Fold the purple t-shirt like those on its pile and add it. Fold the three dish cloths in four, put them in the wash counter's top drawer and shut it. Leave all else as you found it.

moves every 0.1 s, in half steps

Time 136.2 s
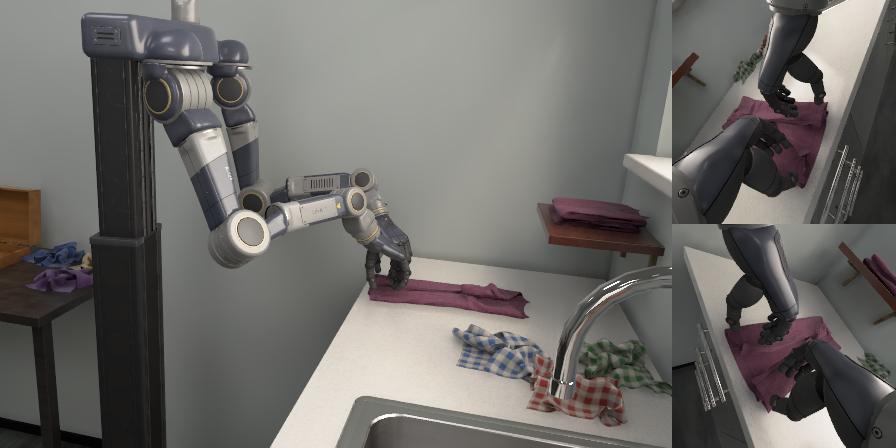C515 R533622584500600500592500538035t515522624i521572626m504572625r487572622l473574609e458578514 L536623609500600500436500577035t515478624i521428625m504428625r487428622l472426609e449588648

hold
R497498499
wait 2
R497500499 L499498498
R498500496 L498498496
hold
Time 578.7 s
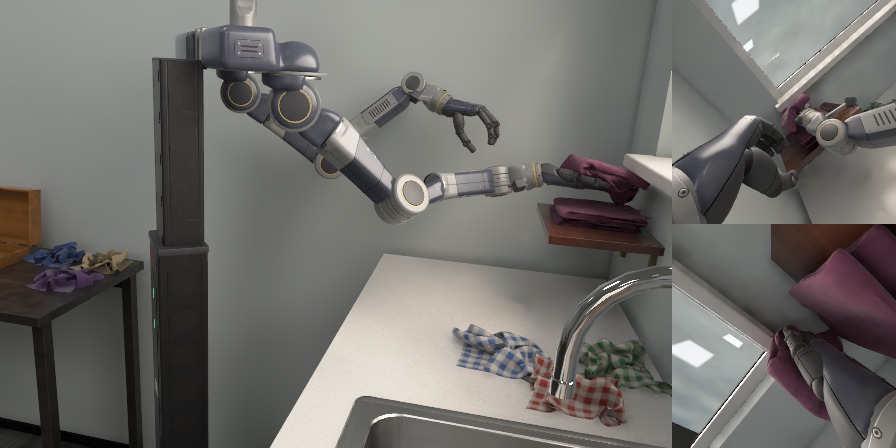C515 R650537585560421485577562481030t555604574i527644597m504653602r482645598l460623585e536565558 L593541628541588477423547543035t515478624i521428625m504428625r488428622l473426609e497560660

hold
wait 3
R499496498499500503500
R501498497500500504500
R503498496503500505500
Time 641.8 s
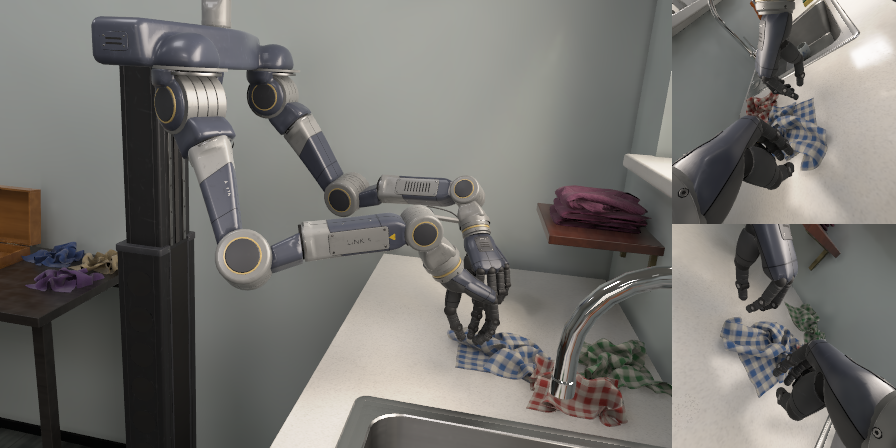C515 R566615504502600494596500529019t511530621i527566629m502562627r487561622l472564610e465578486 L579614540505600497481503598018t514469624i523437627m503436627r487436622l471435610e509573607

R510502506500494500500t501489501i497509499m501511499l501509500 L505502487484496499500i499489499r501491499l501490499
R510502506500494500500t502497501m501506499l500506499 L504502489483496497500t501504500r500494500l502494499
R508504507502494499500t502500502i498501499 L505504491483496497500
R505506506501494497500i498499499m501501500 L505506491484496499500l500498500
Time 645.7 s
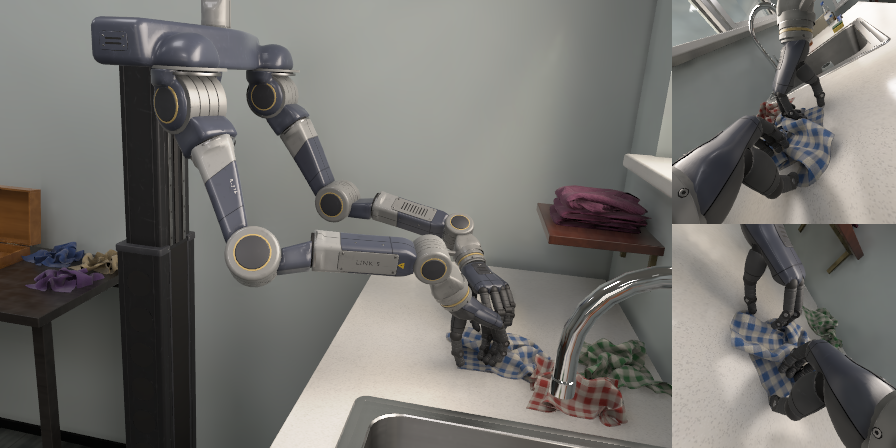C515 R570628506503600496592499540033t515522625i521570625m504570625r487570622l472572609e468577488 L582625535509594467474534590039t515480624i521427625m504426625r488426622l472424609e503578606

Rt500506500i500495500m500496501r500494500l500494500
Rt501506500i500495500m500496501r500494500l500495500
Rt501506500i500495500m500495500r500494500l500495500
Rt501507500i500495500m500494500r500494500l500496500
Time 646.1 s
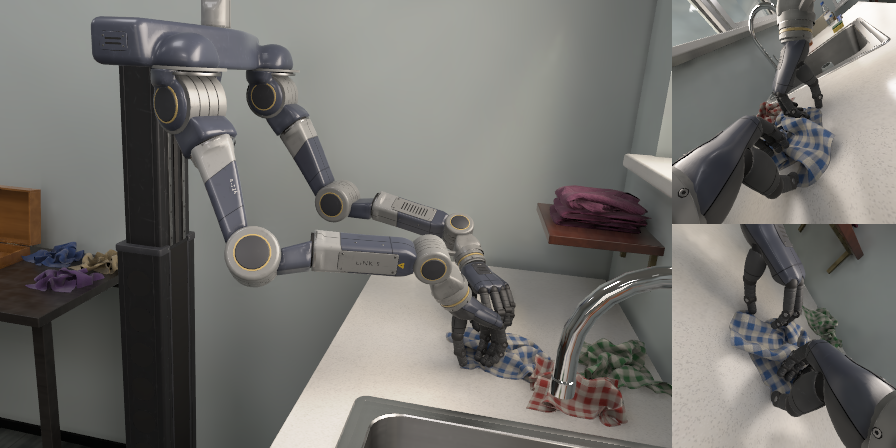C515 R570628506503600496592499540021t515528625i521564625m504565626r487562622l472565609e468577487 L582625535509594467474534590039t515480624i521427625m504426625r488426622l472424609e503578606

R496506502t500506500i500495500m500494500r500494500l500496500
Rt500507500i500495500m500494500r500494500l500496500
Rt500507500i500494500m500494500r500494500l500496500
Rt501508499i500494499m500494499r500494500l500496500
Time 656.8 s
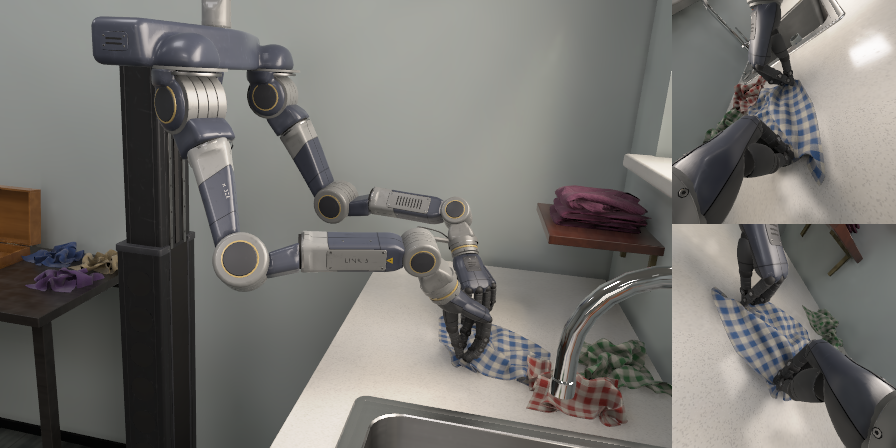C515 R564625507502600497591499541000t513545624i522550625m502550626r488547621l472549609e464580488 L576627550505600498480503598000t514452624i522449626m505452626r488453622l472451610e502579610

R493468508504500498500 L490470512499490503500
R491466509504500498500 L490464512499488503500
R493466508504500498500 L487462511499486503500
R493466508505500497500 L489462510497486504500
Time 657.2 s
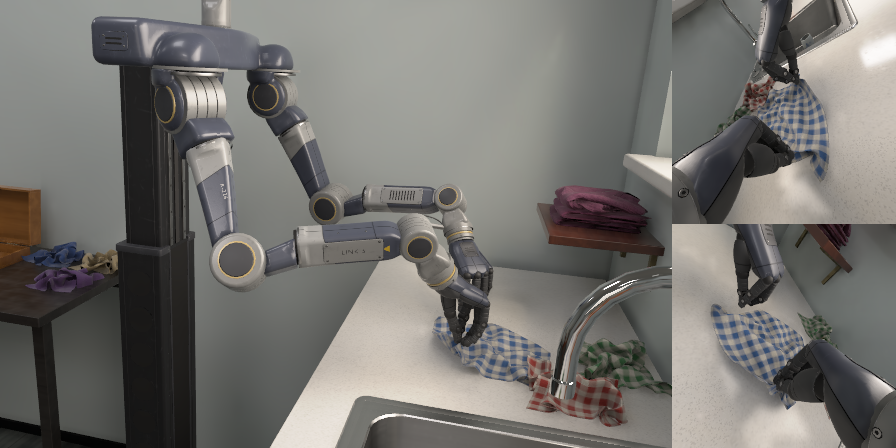C515 R563618508504600500591497541000t513545624i522550625m502550626r488547621l472549609e463580487 L574619552503600497471504595000t514452624i522449626m505452626r488453622l472451610e500581612

R493466508 L490466512497488504500
R494474505504500498500 L493472508498492501500t501504500i499501499m499498499r500496500l500496500
R495480504 L494480505498494501500t500505500i500501500m498497500
L495490504t499505499i500501500r500497500
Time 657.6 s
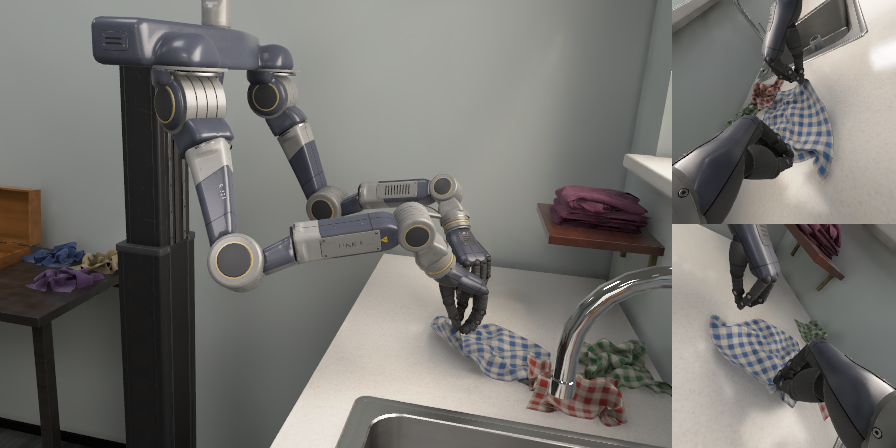C515 R562612510505600502591495541000t513545624i522550625m501550626r488547621l472549609e462580487 L573614553502600496465505593000t514457624i522447626m504449626r488449622l472447610e498582613

L497496504t500497498i500504499m499500500
Lt500497499i500502499
Li500502499
Lt501498499
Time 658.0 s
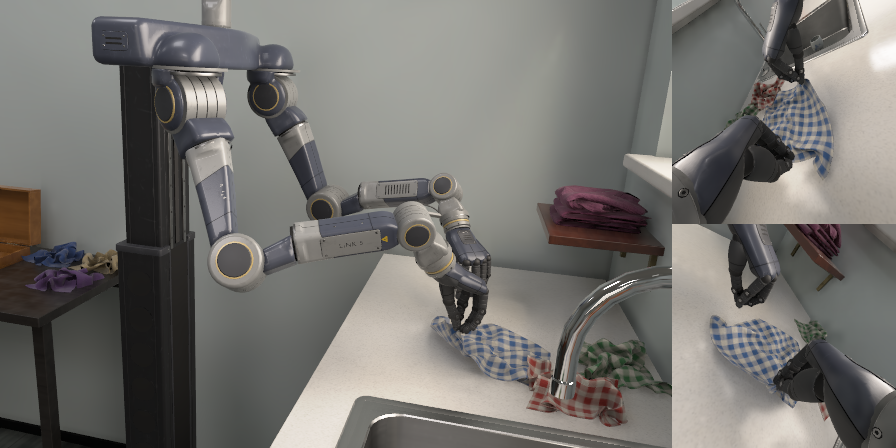C515 R562613510505600502591495541000t513545624i522550625m501550626r488547621l472549609e462580487 L573614554502600496465505593000t513459624i522451625m503449626r488449622l472447610e498582613

Lt501498499i500499500
Lt501498499
Lt501497499m501501500
Lt501496499
hold
Lm500501499
Lt501497499
hold
hold
Lt501496499
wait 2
Lt501497499
hold
Li501497501
R498494501 L497498504500498500500t501502500i501493502m500496501r499495500l499496500
R497490504 L498494510t500514500i502484502m499486501r499485501l499486501
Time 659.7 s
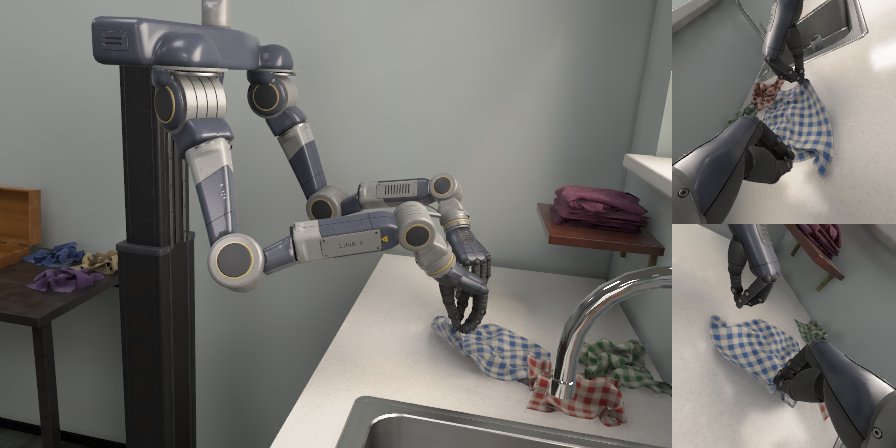C515 R562612510505600502591495541000t513545624i522550625m501550626r488547621l472549609e462580487 L573614554502600496464505593000t514459624i522449626m504449626r487448622l472446610e498583613

R499484507502500499500 L496490520500496500500t500522500i501479501m500482500r500481501l500482500
R498480510501500497500 L496488529500494500500t500520500i500480499m500481500r501487499l501483499
R497472512501500497500 L494484538500492500500t501511500i499487499r501491499
R497466517501500497500 L494480547500490500500i499495499m501494500r500494499l501494499
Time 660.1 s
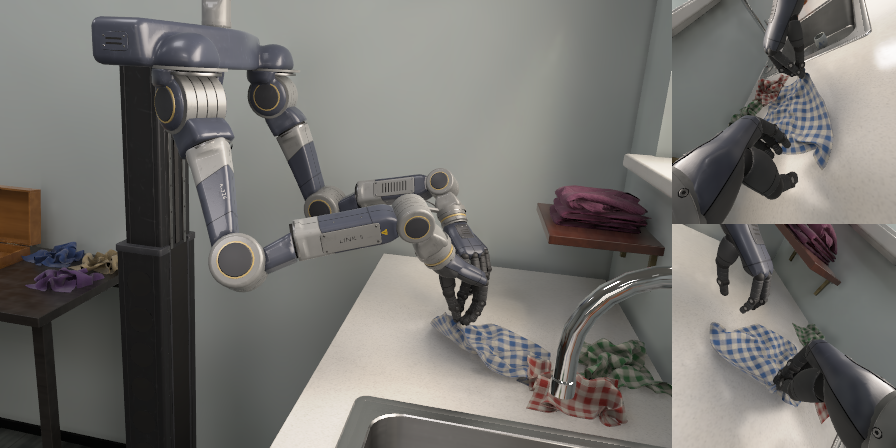C515 R562608511506600503591493541000t513545624i522550625m501550626r488547621l472549609e463580487 L572612559502600496460505592039t514481624i523426626m503428626r488430622l472426609e496584615

R497462521501500497500 L493478555500490500500i499499499
R499460525503500496500 L492478557500490500500
R498460528503500496500 L492480557500488500500t501499500i499501499
R496462529502500495500 L494480556500488500500i499501500
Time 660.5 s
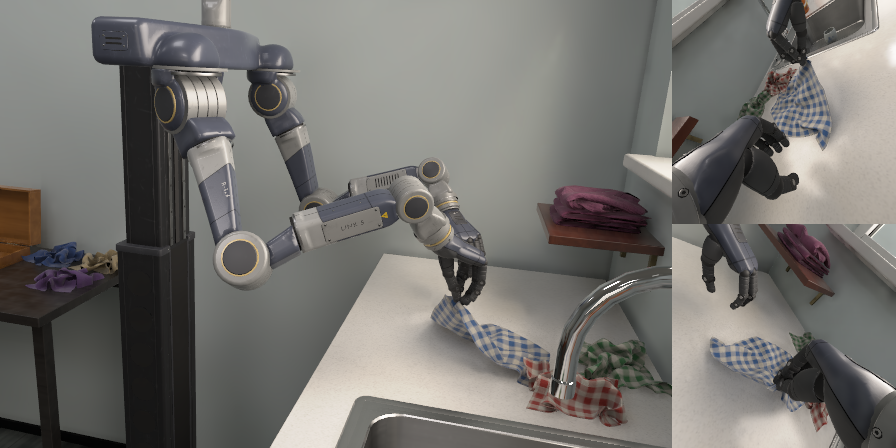C515 R562600517508600504591491540000t513545624i522550625m501550626r488547621l472549609e465579487 L571607572503600496453505588041t515481624i522425625m504426626r487425621l473423609e492586618

R497464530 L494480556501488502500
R498464532501500497500e516490497 L492480557500488500500
R497466535503500496500e516490497 L491480555500490500500
R497466535503502496500 L491482555500490500500
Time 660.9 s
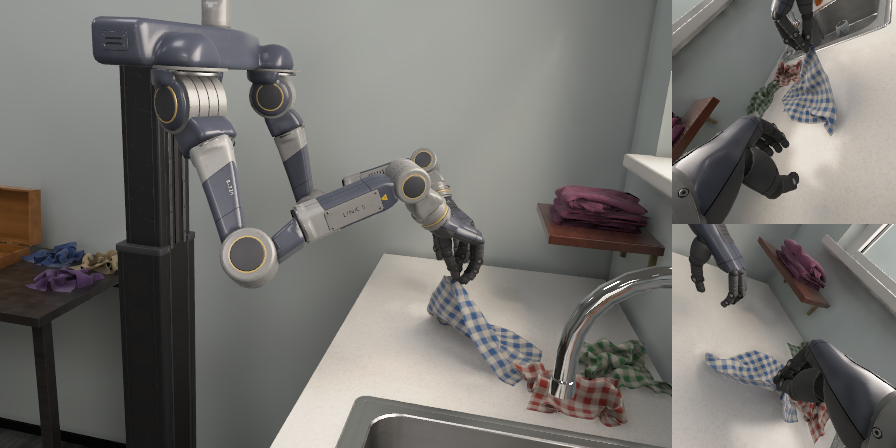C515 R562592523511599505591488540000t513545624i522550625m501550626r488547621l472549609e467578487 L570603584503600496445505583040t515481624i521426626m504426626r487425621l473423609e489587620

R496468538501502497500 L491482555500488500500
R497468539501500497500 L491484555500488500500
R498470541 L490484556500488500500
R497470544501500497500 L491484558499488498500
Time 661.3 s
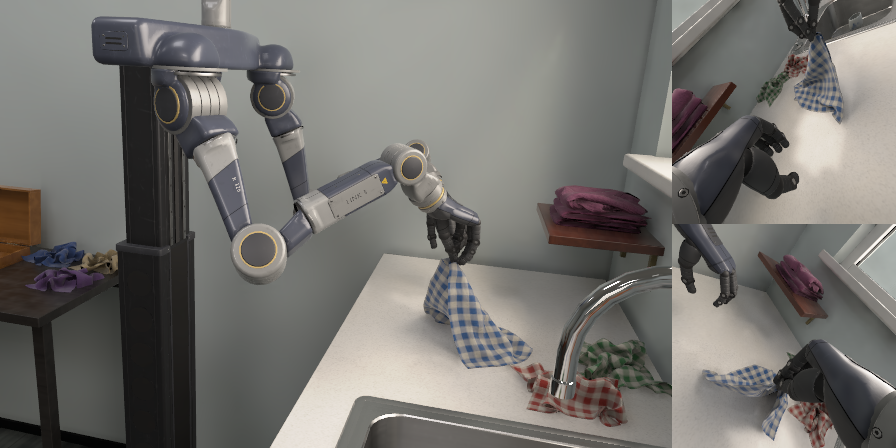C515 R562585532513599506591486540000t513545624i522550625m501550626r488547621l472549609e471576488 L568600596504600496438506578040t515481624i521426626m504426626r487425621l473423609e487588622

R494470547 L491484555499486498500
R496470551501500497500 L491484554500486500500
R496472555 L490486556500488500500
R496474555502500499500 L490486556499488498500
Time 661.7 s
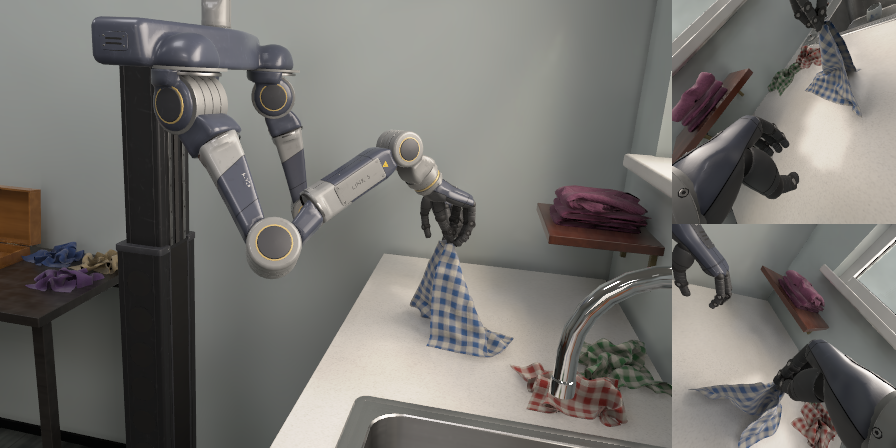C515 R562579543514599506590484540000t513545624i522550625m501550626r488547621l472549609e477574491 L567596608505600495430507571040t515481624i521426626m504426626r487425621l473423609e485589624

R496476555 L488488553497488499500
R495478554501500497500 L490488547499488498500
R494482547 L491490540500490500500
R496486538 L492492533500492500500
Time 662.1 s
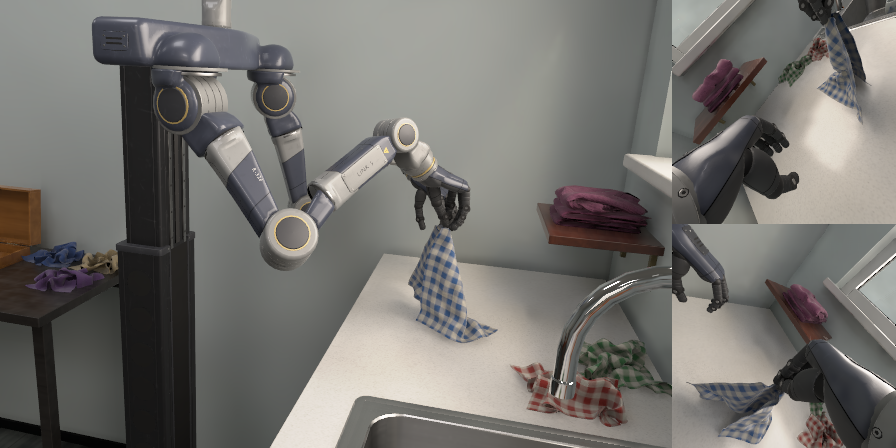C515 R561575555516599507590483540000t513545624i522550625m501550626r488547621l472549609e482571495 L565594619506600495424508565040t515481624i521426626m504426626r487425621l473423609e484589625

R496490524e513488505 L494494521
R495494513 L496496511500498500500
R496496506502500499500 L495498504500498500500
hold
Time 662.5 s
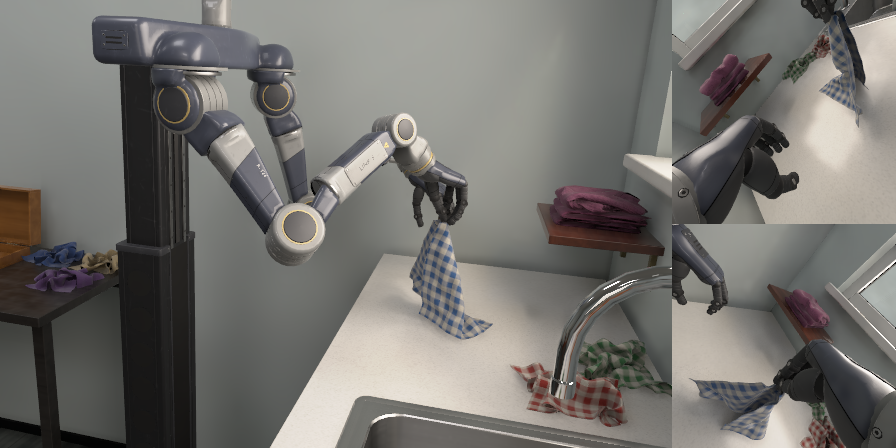C515 R561573559516598507590483540000t513545624i522550625m501550626r488547621l472549609e484570496 L564594623506600495423508563040t515481624i521426626m504426626r487425621l473423609e484589626

L497498499
hold
hold
hold
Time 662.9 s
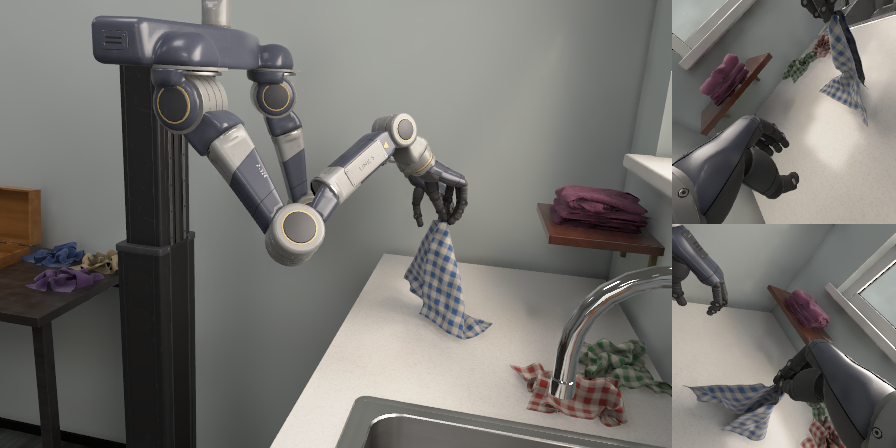C515 R561573559516598508590482540000t513545624i522550625m501550626r488547621l472549609e484570496 L564593623506600495423508563040t515481624i521426626m504426626r487425621l473423609e484589626

R498500496
R497500495 L498500496
R496500495
hold
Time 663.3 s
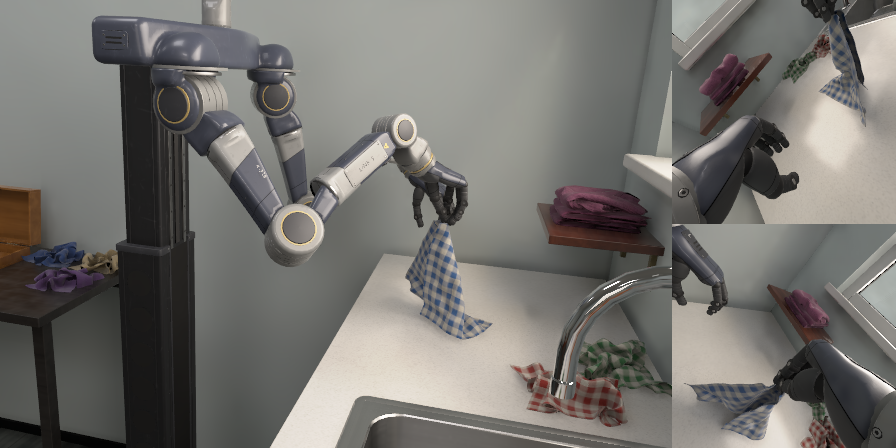C515 R561574559516598508590482540000t513545624i522550625m501550626r488547621l472549609e484570496 L564594622506600495423508563040t515481624i521426626m504426626r487425621l473423609e483589626

L497498499
hold
hold
hold
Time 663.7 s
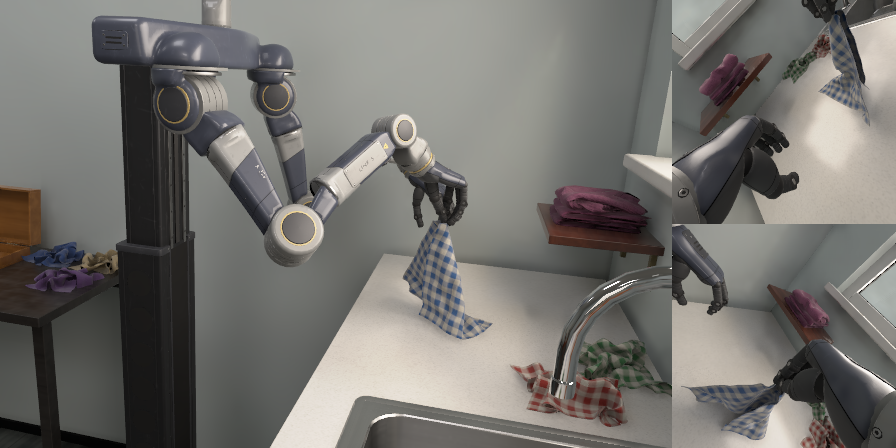C515 R561574559516598508590483540000t513545624i522550625m501550626r488547621l472549609e484570496 L564594622506600495423508563040t515481624i521426626m504426626r487425621l473423609e483589626

hold
hold
hold
L495500498498498501500
L492502497
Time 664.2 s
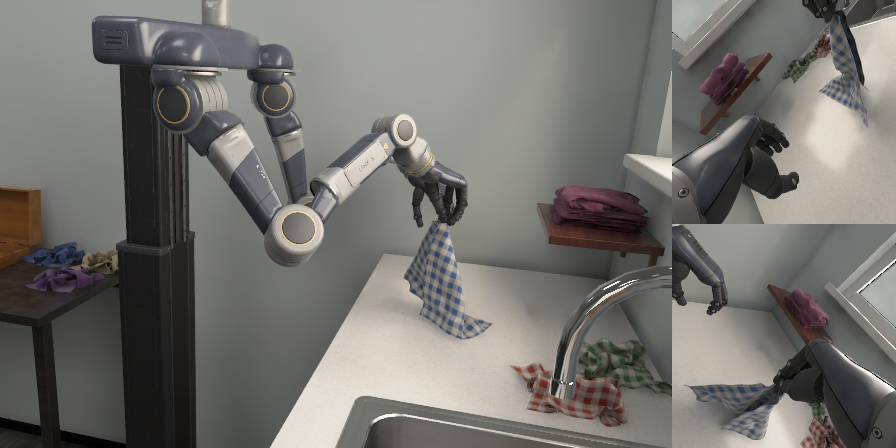C515 R561574559516598508590483540000t513545624i522550625m501550626r488547621l472549609e484570496 L564594622506600494422508562040t515481624i521426626m504426626r487425621l473423609e483589626

L486504494495494503500
L481506489491490504500
L476510487489488505500
L471514485487484509500
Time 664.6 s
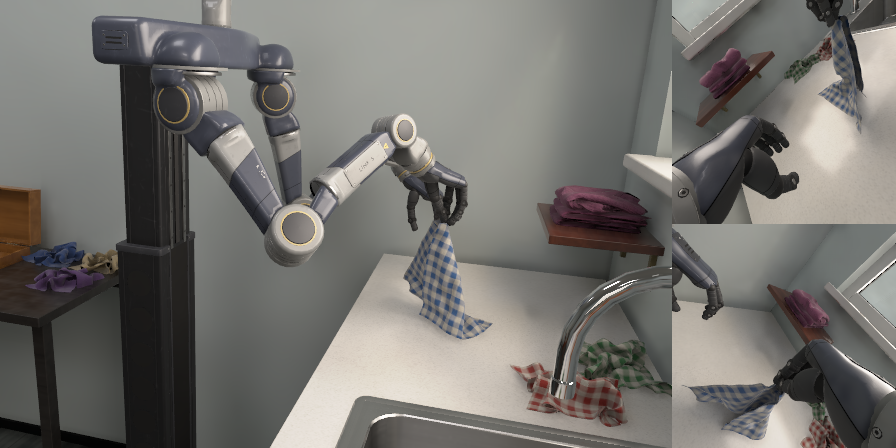C515 R561574559516598508590483540000t513545624i522550625m501550626r488547621l472549609e484570496 L560596620503599487417509555040t515481624i521426626m504426626r487425621l473423609e479590624

L467514483485482510500
L467516483482480509500
L469518482480480510500
L468520480481480511500
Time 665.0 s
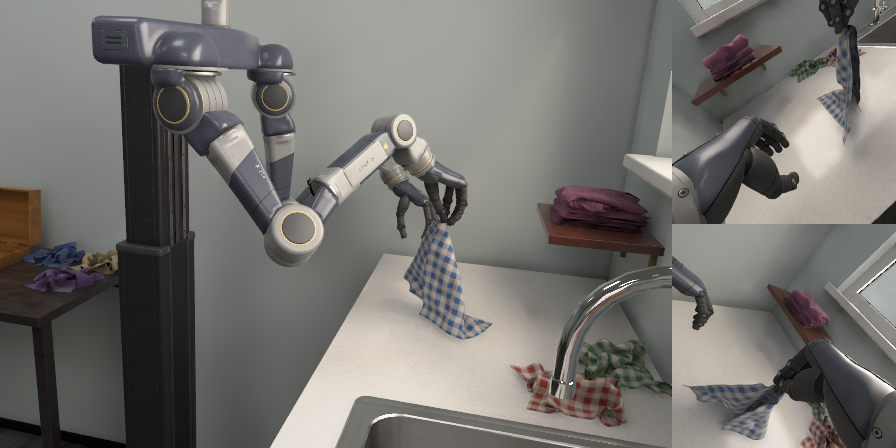C515 R561574559516598508590483540000t513545624i522550625m501550626r488547621l472549609e484570496 L553600615498597474409509541040t515481624i521426626m504426626r487425621l473423609e470592622

L471518481481478511500
L474518479481478511500
L477518480483480511500
L480518481482480509500
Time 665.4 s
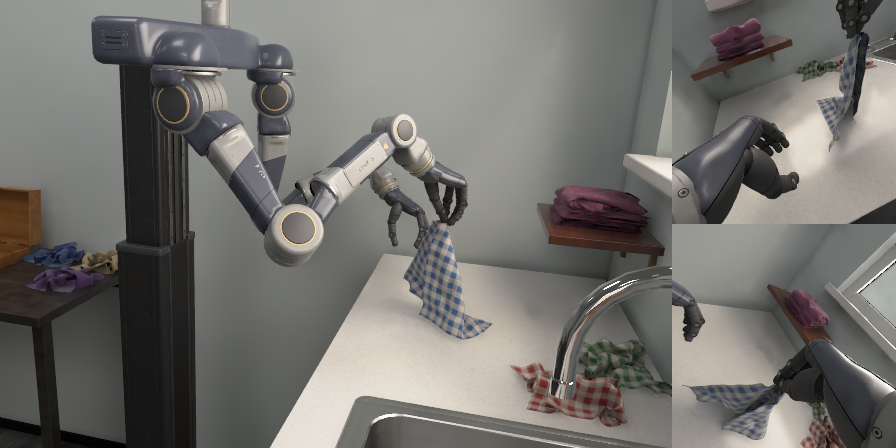C515 R561574558516598508590483540000t513545624i522550625m501550626r488547621l472549609e484570496 L548604611496592461403506525040t515481624i521426626m504426626r487425621l473423609e460593620

L484518481480478510500
L486518480479478508500
L488520479479478503500
L489520481480478501500
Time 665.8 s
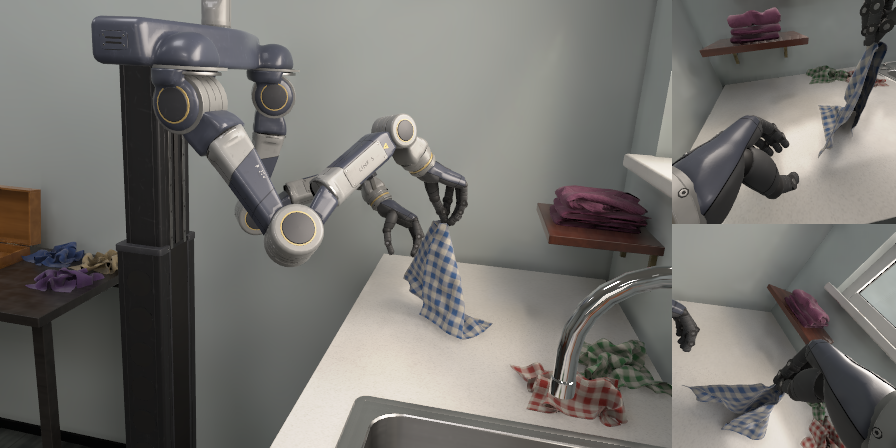C515 R561574558516598508590483540000t513545624i522550625m501550626r488547621l472549609e484570496 L546608606500584446400504507040t515481624i521426626m504426626r487425621l473423609e451592618

L488518484480478501500
L488518484480478501500
L489520483480478501500
L491520482480478501500
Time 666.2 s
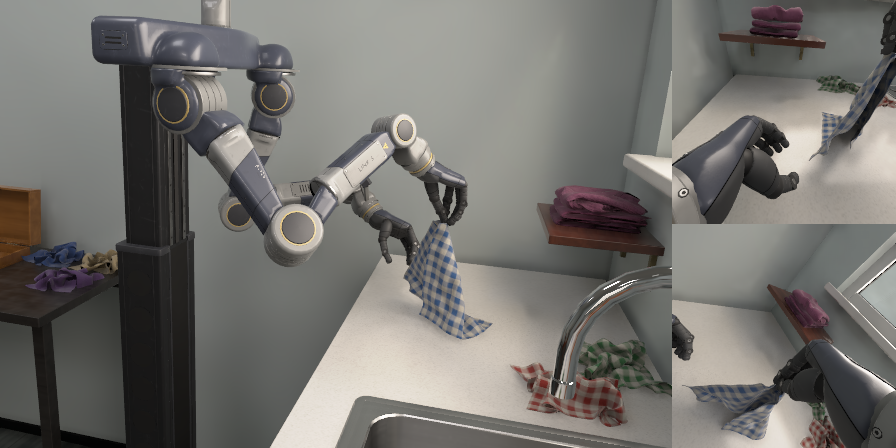C515 R561574558516598508590482540000t513545624i522550625m501550626r488547621l472549609e484570496 L544612602509575435401503490040t515481624i521426626m504426626r487425621l473423609e440590616

L490518480480478501500
L489516477481480503500
L492514470487486500500
L499514467493492499500
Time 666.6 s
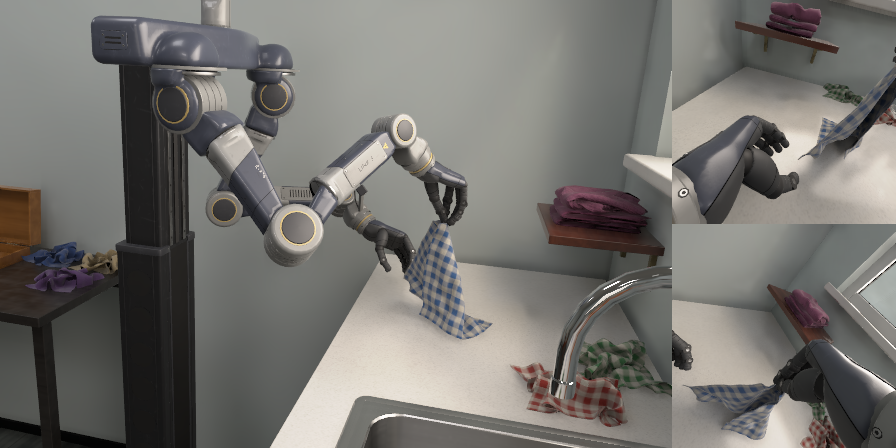C515 R561574558516598508590482540000t513545624i522550625m501550626r488547621l472549609e484570496 L543616596517567428403500477040t515481624i521426626m504426626r487425621l473423609e432587615

L508512463
L514508460
L515506466
L511504472
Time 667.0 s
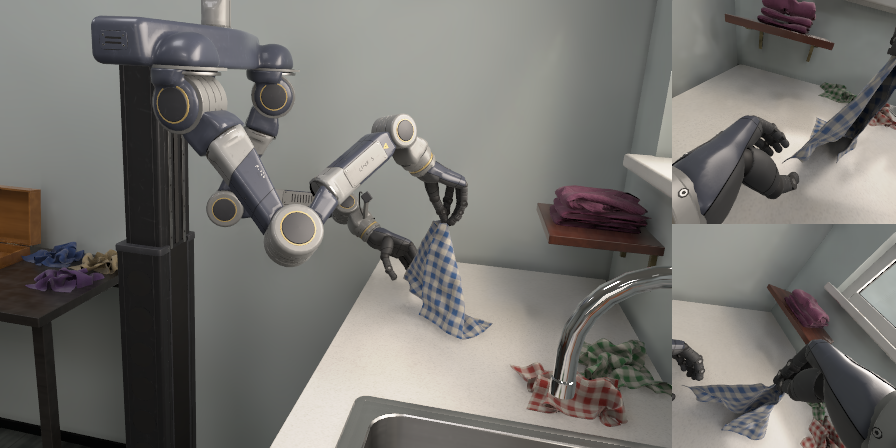C515 R561574558516598508590483540000t513545624i522550625m501550626r488547621l472549609e484570496 L546618588518567428403500476040t515481624i521426626m504426626r487425621l473423609e433587617

L506502481
L504500489
L500500496
hold
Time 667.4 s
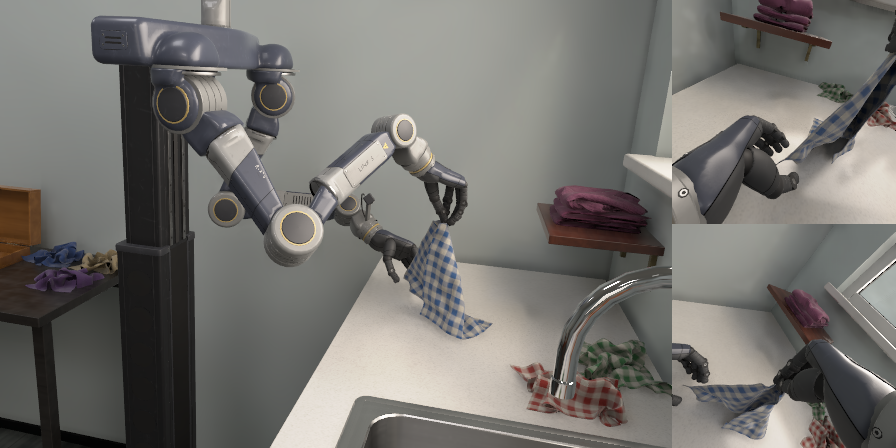C515 R561574558516598508590482540000t513545624i522550625m501550626r488547621l472549609e484570496 L547618586518567428403500476040t515481624i521426626m504426626r487425621l473423609e434588617

hold
Lt500496500i500505500m500506499r500505500l500506500
hold
Lt500496501i500506500m500506500r500505500l500506500
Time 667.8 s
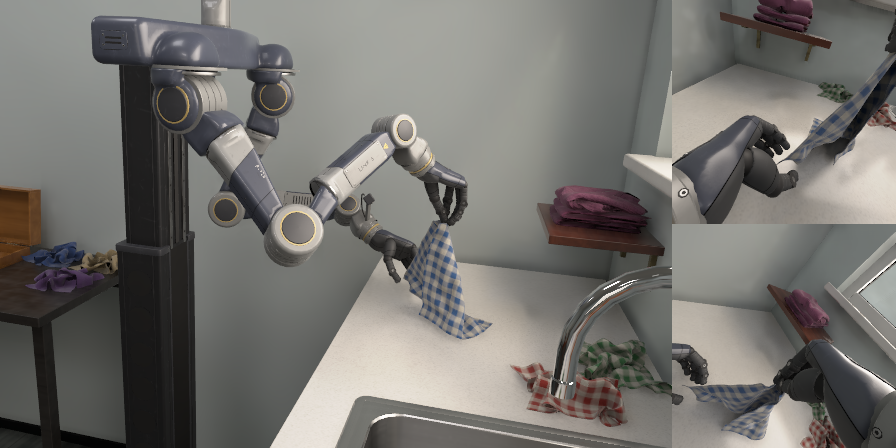C515 R561574558516598508590482540000t513545624i522550625m501550626r488547621l472549609e484570496 L547618586518567428403500476032t515477624i521430626m504431625r487430621l472428609e434588617

Lt500496500i500506500m500505500r500505500l500505500
Lt500496500i500506500m500505500r500504500l500505500
Lt500495500i500506500m500505500r500505500l500505500
Lt500496500i500506500m500505500r500505500l500505500
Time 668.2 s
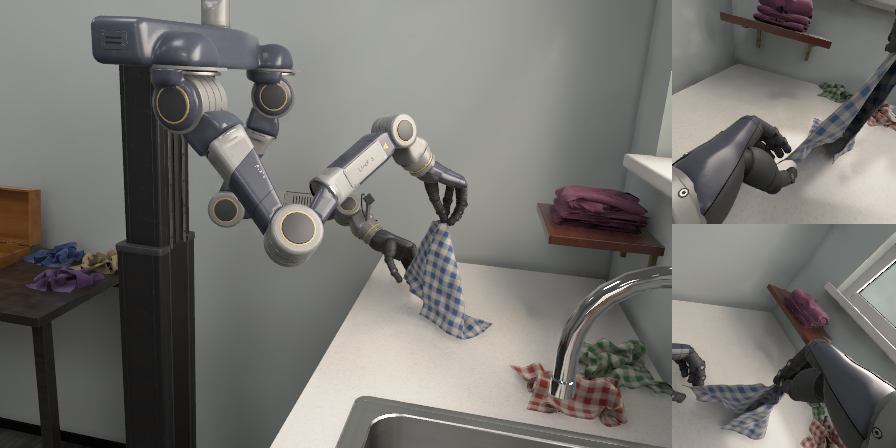C515 R561574558516598508590482540000t513545624i522550625m501550626r488547621l472549609e484570496 L547618586518567428403500476020t515472625i521438626m504437625r487435621l472435609e434588617

Lt500495500i500506500m500505500r500505500l500504500
Lt500495500i500506500m500505500r500505500l500504500
Lt500495500i500506500m500505500r500505500l500504500
Lt499495500i500506500m500505500r500505500l500504500
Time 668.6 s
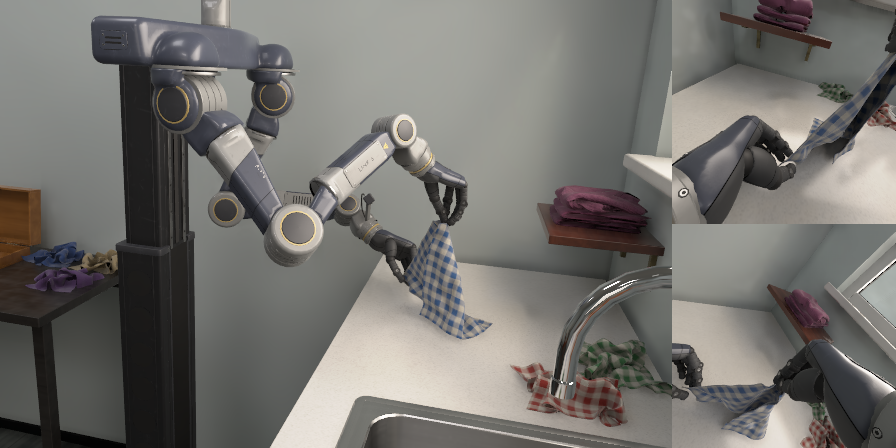C515 R561574558516598508590482540000t513545624i522550625m501550626r488547621l472549609e484570496 L547618586518567428403500476007t516467625i521445626m504444625r487442621l472440609e434588617

Lt499495500i500506500m500505500r500505500l500504500
Lt500495500m500505500r500505500l500504500
Lt500495500i500506498m500505500r500505500l500505500
Lt500494500m500505500r500505500l500505500
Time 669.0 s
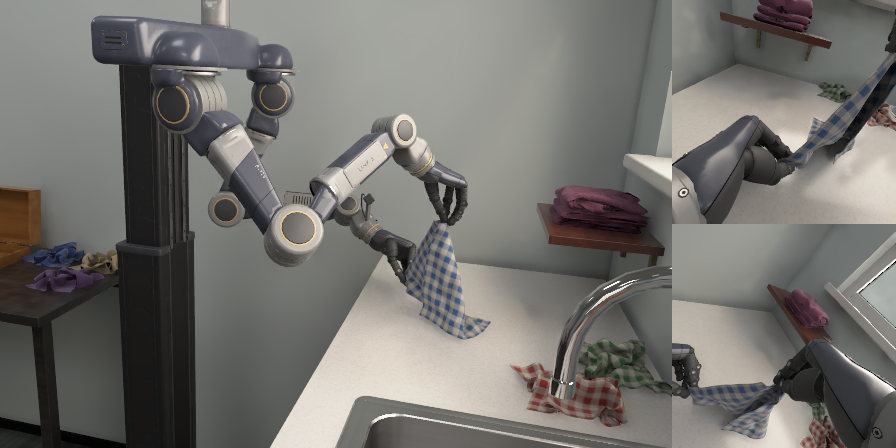C515 R561574558516598508590482540000t513545624i522550625m501550626r488547621l472549609e484570496 L547618586518567428403500476000t514464625i521450625m504450626r487448622l472446609e434588617

Lm500505500r500505500l501505500
Lt502481493i499510496m500505497r500504500l501505500
Lt504466484i498518492m500509495
Lt506455475i496524488m501512493
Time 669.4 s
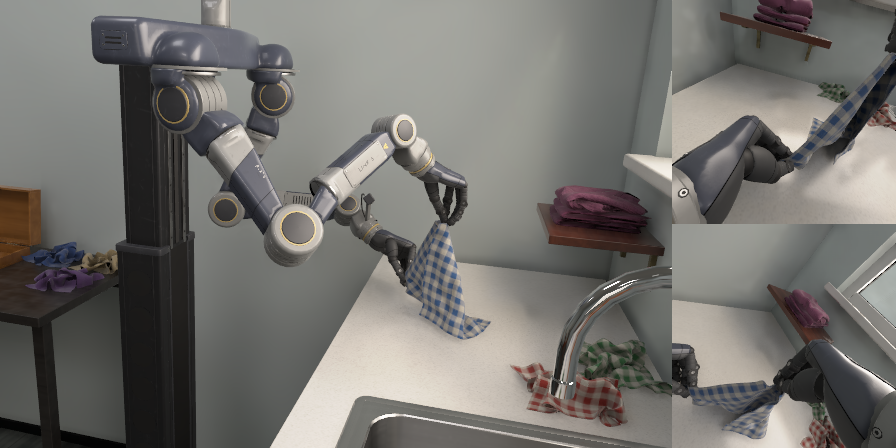C515 R561574558516598508590482540000t513545624i522550625m501550626r488547621l472549609e484570496 L547618586518567428403500476000t514461625i521451625m503453625r487453622l473451609e434588617

Lm502511494
Lt508459477
L497500499t508461477
Rm504486492 L499498498
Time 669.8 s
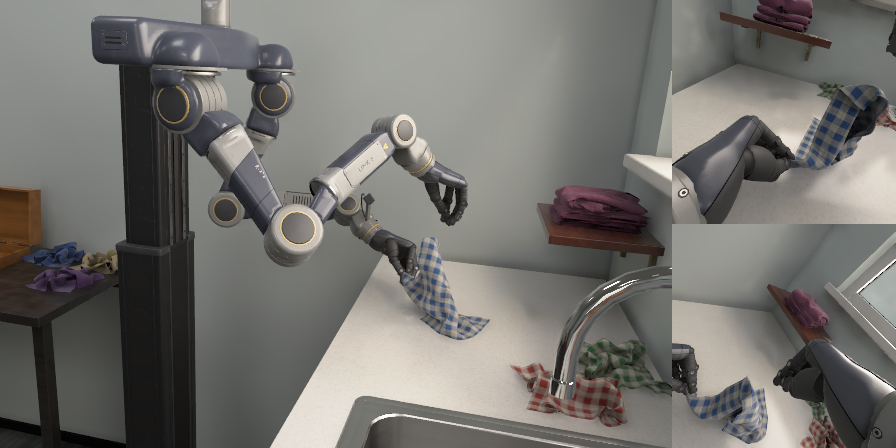C515 R561574558516598508590482540000t513554622i522548625m502548626r488547621l472549609e484570496 L547618586518567428403500476000t512457624i522453624m502452626r487453622l473451609e434588617

Rt507531481 L499498498500498500500
Rt507530481m503488493
L497498499
Rt502489503i499502500m501502499r500504500l500504500
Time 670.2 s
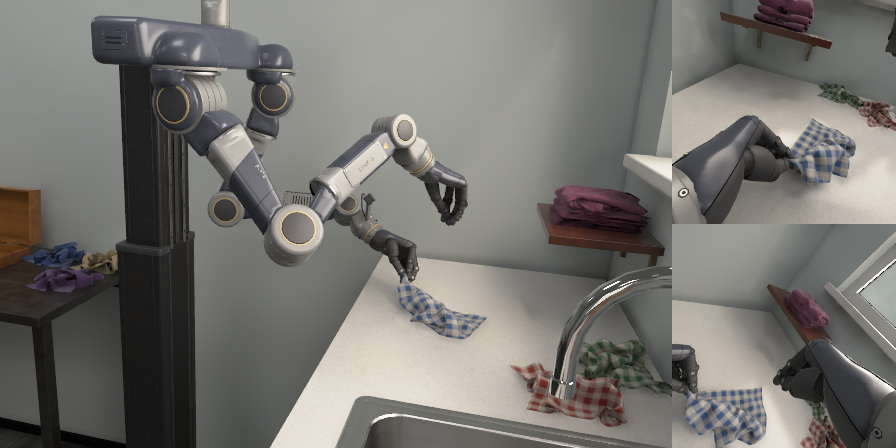C515 R561574558516598508590482540000t514554622i522549625m504548626r488547621l473549609e484570496 L547618585518567428403500476000t512457624i522453624m502452626r487453622l473451609e434588617

L499496498
Rt501490502i499501500
Rt502506496i499492497m500496498
Rt502507495
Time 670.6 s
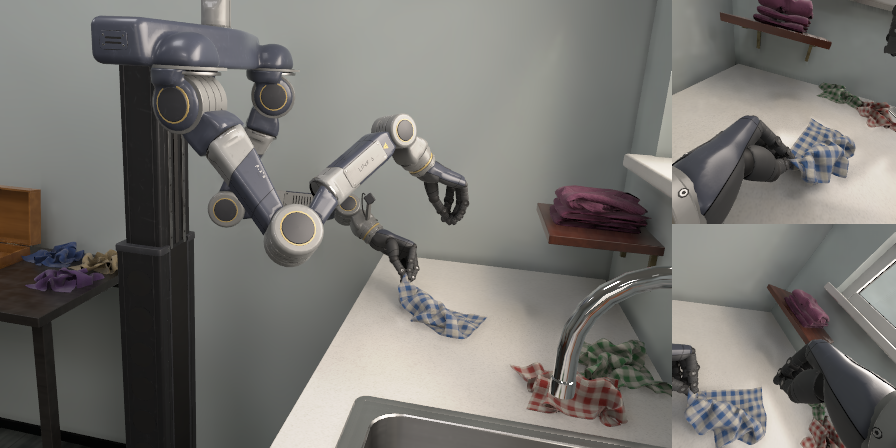C515 R561574558516598508590482540000t514552620i522549625m503549625r488551621l472553609e484570496 L548617585518567428403500476000t512457624i522453624m502452626r487453622l473451609e434588617

Rt500501498i500496499m500498499 L499498498
Rt499493501i501502501m500501500
L497498499
Rm500501501
Rt498495501i501502501
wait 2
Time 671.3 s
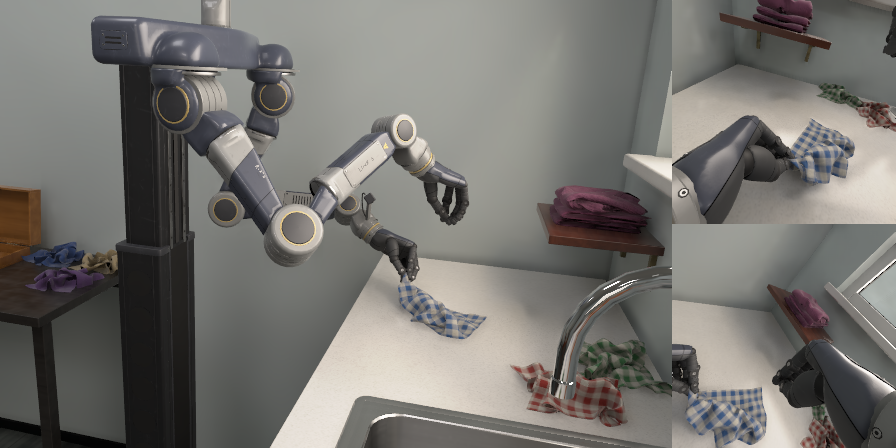C515 R561574558516598508590482540000t514549620i524548625m503549625r488551621l472553609e484570496 L548617585518567428403500476000t512457624i522453624m502452626r487453622l473451609e434588617

Rt498495500i501503501
R497498499t497495500i502504501 L498496501
R496496500 L499492503503502501500
R493494499502502499500t497495501m500502501 L502484508506504499500
R491492495504506500500 L503474512510506497500
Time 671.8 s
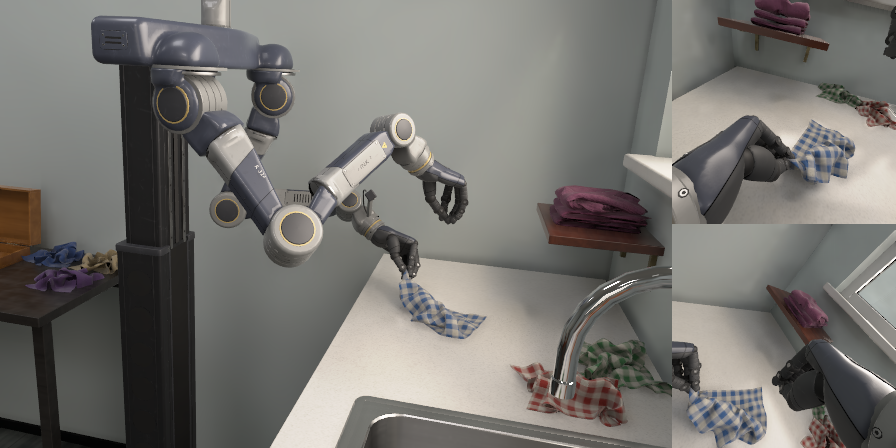C515 R560573558516598508591482538000t514548619i524547625m503548625r488551621l472553609e484570496 L548615586517569430403501478000t512457624i522453624m502452626r487453622l473451609e435588618

R488490495505508502500t496496501i502506502 L506464513513510498500
R486486494505508502500t496495500 L508454516517512498500
R483484493507508501500 L509450518519512497500
R483484493510508502500 L509448518521514497500
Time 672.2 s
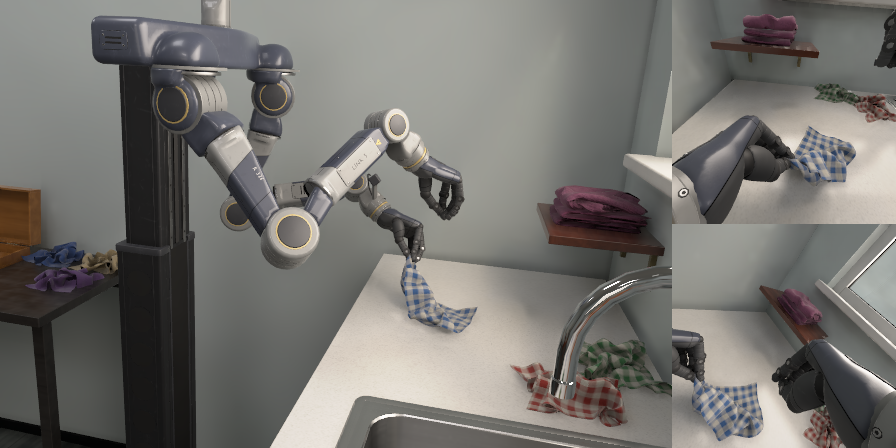C515 R558570557516598512593481532000t514547618i526553626m503548625r488551621l472553609e482571496 L550606590512577438401505487000t512456623i522453625m501450626r487453622l473451609e441590618

R481486494508508503500 L506446517521514497500
R481488494507510501500i499499500 L505446515521514497500
R480488492507510501500t496497502i498498500m500502501 L507446514519514497500
R480488492507510501500t495497502 L506446513518514496500m504514492
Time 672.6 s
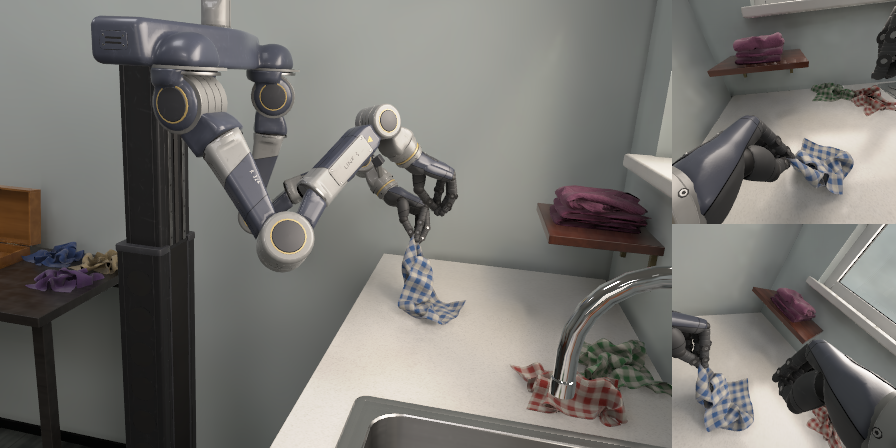C515 R554567555516597517595480524000t514546618i524552626m503548625r488551621l472553609e480573496 L552594594508586449400509498000t511455623i522453625m501449627r487453622l473451609e452592620

R480488492507510501500i499498499 L504446513517514494500
R480490492507508501500 L503446512516514492500
R479490493504508500500 L503446512516514492500t509464479
R479490493504510500500t496498500 L503446512516514492500
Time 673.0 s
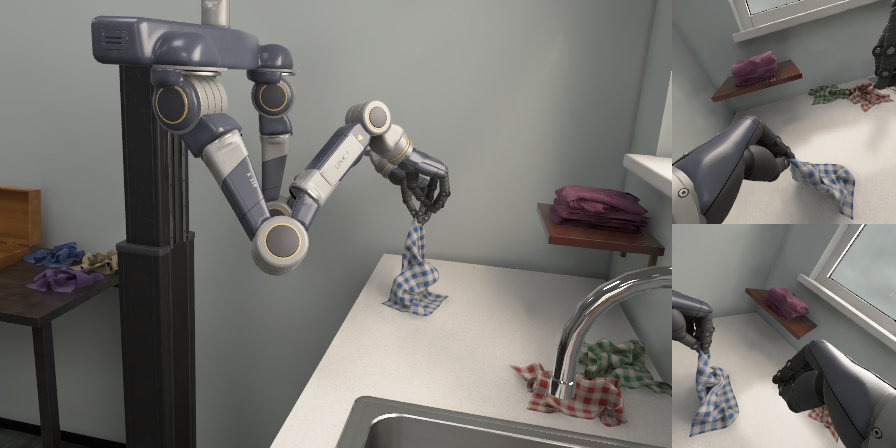C515 R550565554517596521597480516000t513546619i524550625m503548625r488551621l472553609e478575496 L553583597508591460401514510000t511454623i522453625m503447628r487453622l473451609e464592621

R479490493506510499500 L503444512515514490500
R478490491506510499500m500501500 L503446510515516490500
R476490492504510500500 L502446508515516490500m503518490
R476492492504510500500 L502446508516514492500
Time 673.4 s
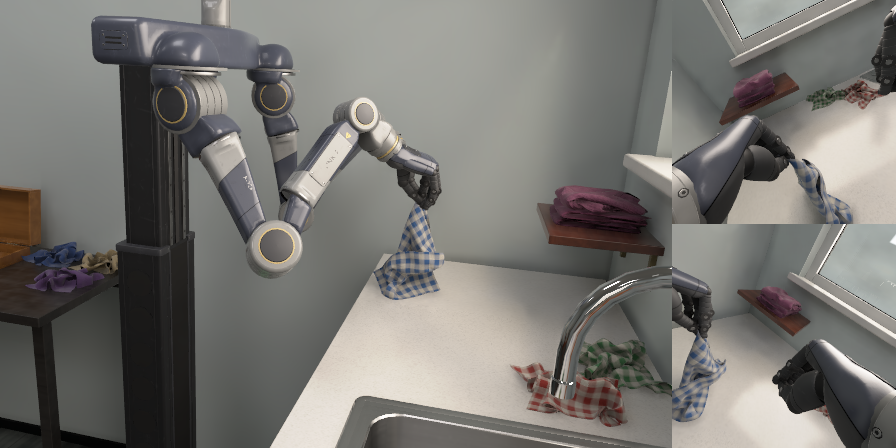C515 R546563552519595523597479507000t513545619i524549625m503549625r488551621l472553609e476577497 L554571599511595470405519523000t509453622i522453625m501446629r487453622l473451609e477591623

R478494491504508500500 L503450505514512493500
R482494491504506500500 L502458504511510495500t511467480
R486496494504506500500 L499468503507508496500
R489496496 L498480501505506497500
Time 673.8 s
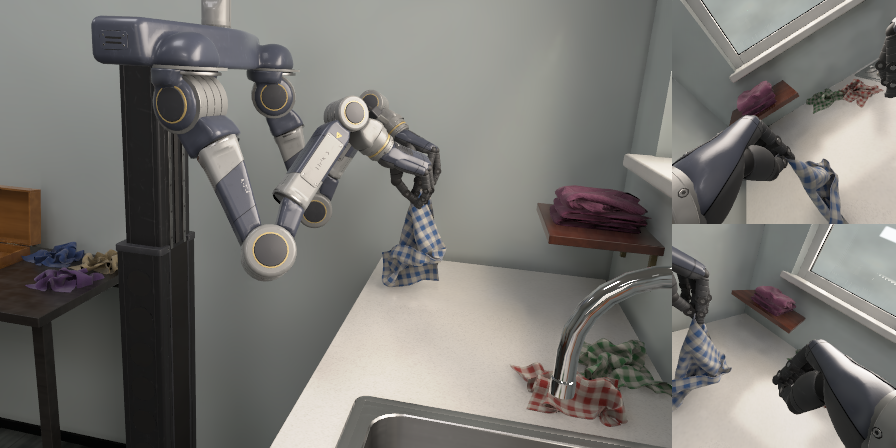C515 R543563551520595526598479502000t512544619i523549625m503550625r488551621l472553609e473579497 L555563600513596476407520531000t509451622i522453624m500446629r487453622l473451609e488587625

L498490501
L498494501
L498498501499500498500
hold
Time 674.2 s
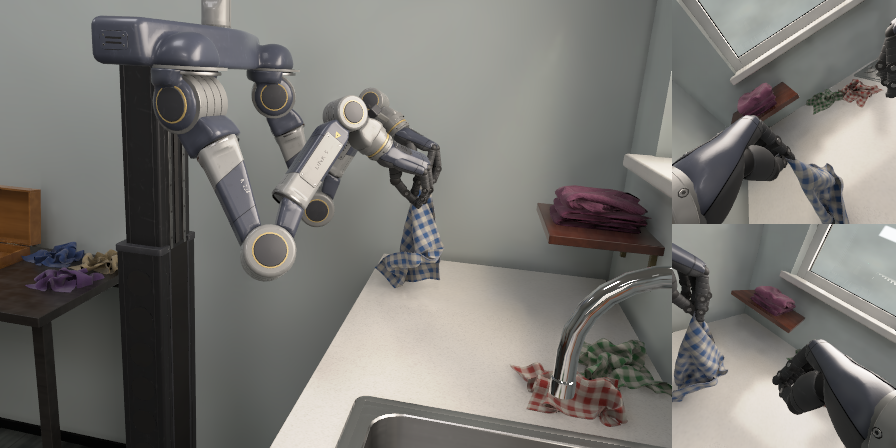C515 R542562550520595526598479502000t512544619i523548625m503550625r488551621l472553609e473579497 L555563601513596477408521532000t509451621i522453624m500446629r487453622l473451609e490586626

hold
Ri500502501
hold
hold
